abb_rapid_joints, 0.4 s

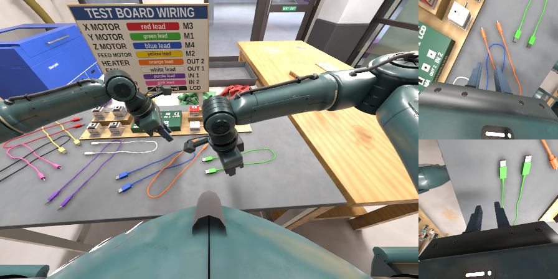R joints 97 19 -101 116 90 -91 -12, 348 -62 89, 5 -21 -98, 95 30 -1, 28. L joints 81 50 -81 108 89 -73 -13, 468 143 109, 14 -33 -93, -94 -35 -1, 28. Torso joints 420. Base. Head 0 47. Camera 109 -1 468, 68 0 -73, 0 -100 0
T_ROB_R: MoveAbsJ [97.2,19.2,-101.5,116.1,90.5,-91.4,-11.5], vmax, fine, tool0;
T_ROB_R: g_MoveTo 27.9;
T_ROB_L: MoveAbsJ [81.2,50.2,-81.2,108.3,89.1,-73.0,-12.6], vmax, fine, tool0;
T_ROB_L: g_MoveTo 28.0;
Set_torso [420.5];
Set_base [0.0,0.0,0.0];
Set_head [-0.1,47.0];

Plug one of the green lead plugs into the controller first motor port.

T_ROB_L: MoveAbsJ [81.2,50.2,-81.2,108.3,89.1,-73.0,-12.7], vmax, fine, tool0;
Set_base [35.8,-38.0,2.9];
Set_head [0.1,47.0];
